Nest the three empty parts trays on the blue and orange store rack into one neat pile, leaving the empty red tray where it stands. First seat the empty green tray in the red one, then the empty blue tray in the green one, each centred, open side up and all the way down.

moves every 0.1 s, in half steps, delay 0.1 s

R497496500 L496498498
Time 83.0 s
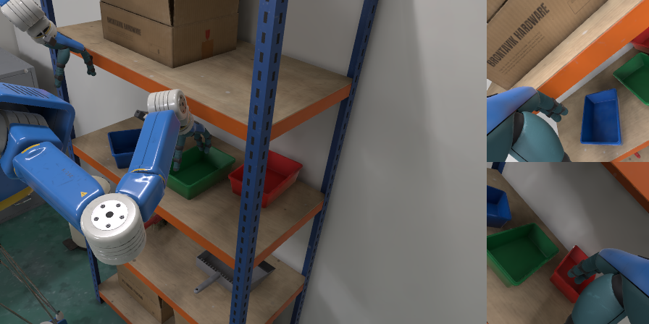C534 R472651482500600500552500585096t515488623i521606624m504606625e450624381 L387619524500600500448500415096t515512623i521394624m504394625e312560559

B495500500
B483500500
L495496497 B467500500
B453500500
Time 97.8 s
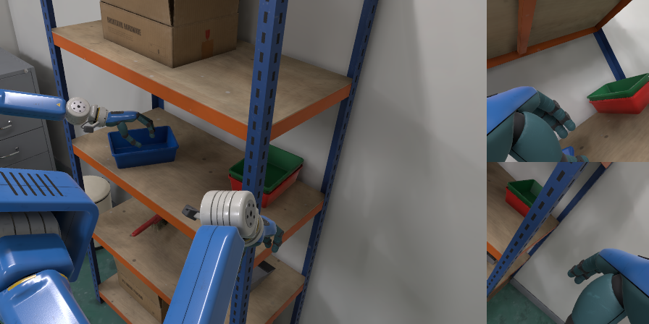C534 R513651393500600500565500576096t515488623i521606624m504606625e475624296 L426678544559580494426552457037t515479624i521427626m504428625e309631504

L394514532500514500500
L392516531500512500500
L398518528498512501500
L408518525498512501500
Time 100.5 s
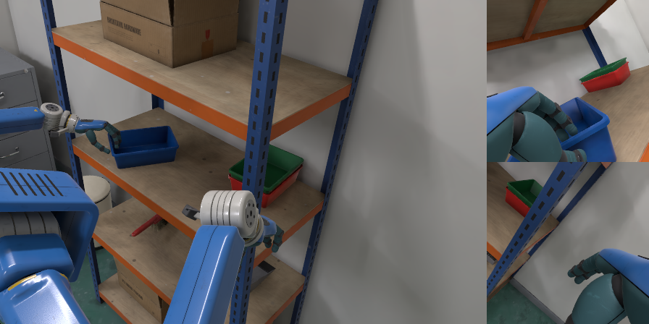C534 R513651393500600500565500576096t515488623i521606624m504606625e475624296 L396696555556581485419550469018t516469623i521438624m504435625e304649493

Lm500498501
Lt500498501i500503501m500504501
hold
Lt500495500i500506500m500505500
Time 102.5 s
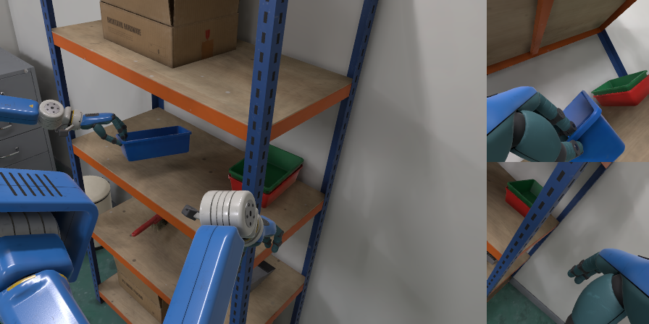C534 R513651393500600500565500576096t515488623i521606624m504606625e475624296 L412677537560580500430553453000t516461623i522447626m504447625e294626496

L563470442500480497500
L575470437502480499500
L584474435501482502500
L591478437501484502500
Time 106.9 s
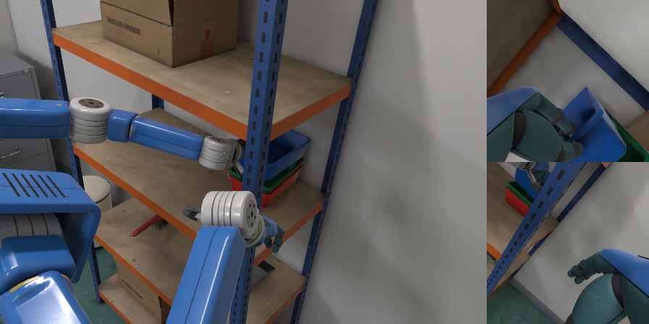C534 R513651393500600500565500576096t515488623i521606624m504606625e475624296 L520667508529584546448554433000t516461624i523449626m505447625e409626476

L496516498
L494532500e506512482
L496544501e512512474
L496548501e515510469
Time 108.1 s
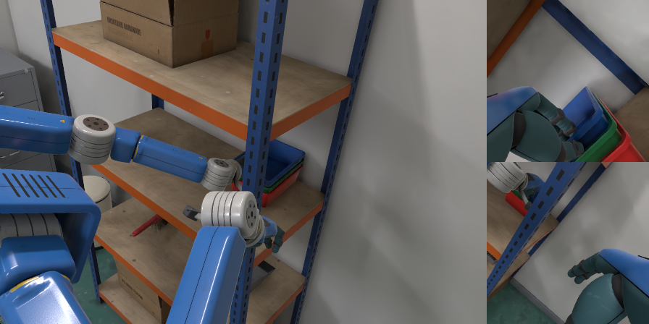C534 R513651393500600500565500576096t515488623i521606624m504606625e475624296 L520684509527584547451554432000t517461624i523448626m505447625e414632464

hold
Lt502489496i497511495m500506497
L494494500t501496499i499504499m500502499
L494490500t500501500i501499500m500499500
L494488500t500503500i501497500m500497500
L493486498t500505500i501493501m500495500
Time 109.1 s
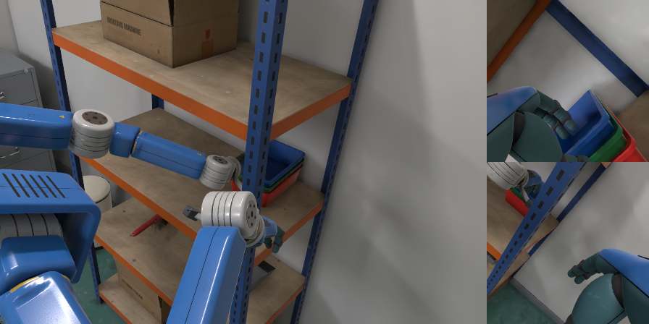C534 R513651392500600500565500576096t515488623i521606624m504606625e475624296 L519680508528584547451554432049t516486624i523421626m505424625e412630469

L438446489t499506500m499491500
L415448493497500500500i499496500m500497500e434468595
L404454489
L408460478498498501500
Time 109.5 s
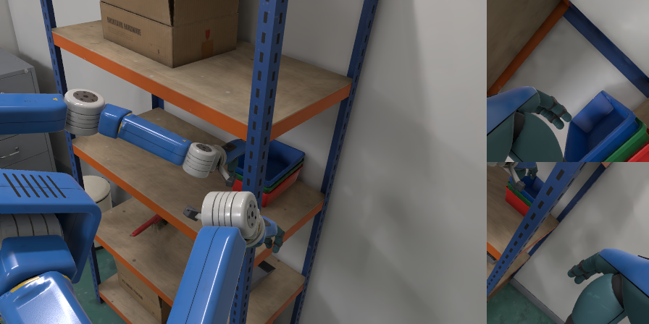C534 R513651393500600500565500576096t515488623i521606624m504606625e475624296 L507670506528584546451554431073t515497624i521409625m504410625e402625486

L421464465500496503500
L441470461501494504500
L460478465501494504500e497488505
L481488477e506490498
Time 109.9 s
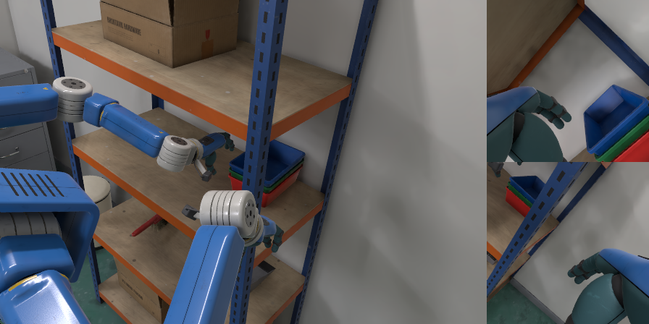C534 R513651393500600500565500576096t515488623i521606624m504606625e475624296 L492664500526585547452553430073t515497624i521409626m504410625e393622496

L492494491
hold
hold
hold
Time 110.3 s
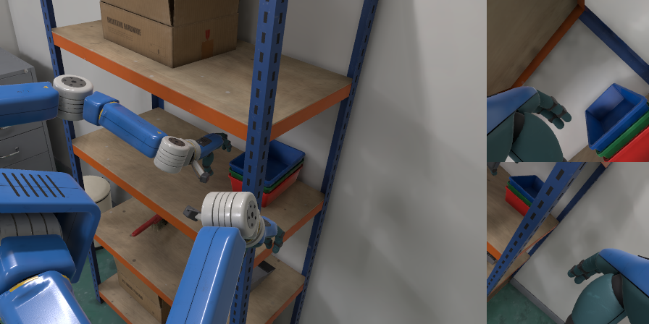C534 R513652392500600500565500576096t515488623i521606624m504606625e475624296 L491663498525585547452553430073t515497624i521409626m504410625e393621496

hold
hold
L494496500
hold
hold
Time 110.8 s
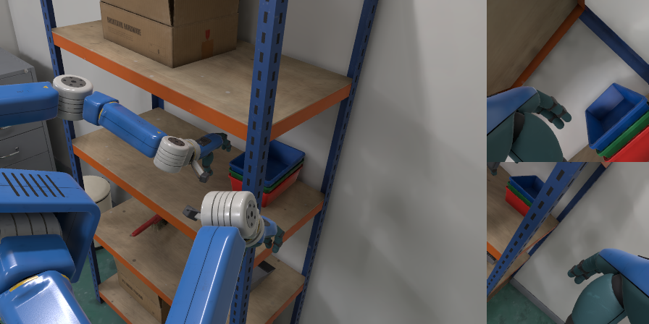C534 R513651393500600500565500576096t515488623i521606624m504606625e475624296 L491663498525585547452553430073t515497624i521409626m504410625e393621496

L496498501
hold
hold
hold
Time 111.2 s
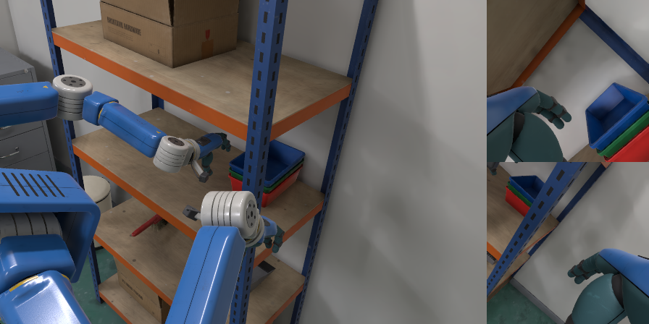C534 R513651393500600500565500576096t515488623i521606624m504606625e475624296 L491663498525585547452553430073t515497624i521409626m504410625e393621496

hold
hold
hold
hold
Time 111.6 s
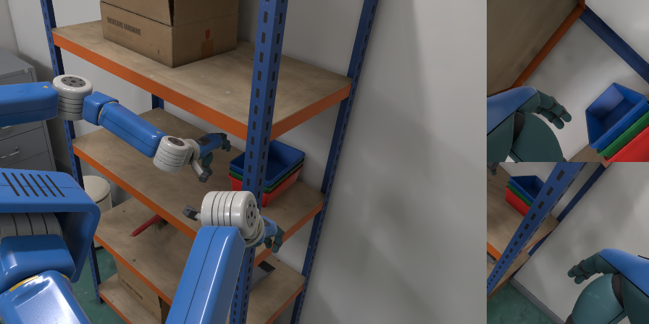C534 R513651393500600500565500576096t515488623i521606624m504606625e475624296 L491663498525585547452553430073t515497624i521409626m504410625e393621496

done
